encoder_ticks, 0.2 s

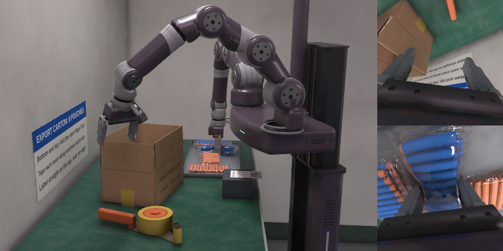R joints 88 62 14 91 0 13 -73, 76 -587 19, 0 0 -100, 26 97 0, 62. L joints 0 35 12 83 -147 -45 93, 562 107 284, 18 -38 -91, 90 43 0, 94. Torso joints 757. Base. Camera 582 1532 658, -16 -96 -23, -99 17 0
3047,2758,2202,3086,2048,2192,1221,62,2053,2447,2184,2988,374,1542,3101,94,757,0,0,2048

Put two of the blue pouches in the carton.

3047,2761,2203,3084,2047,2189,1222,62,2052,2447,2184,2988,373,1541,3103,94,757,0,0,2048
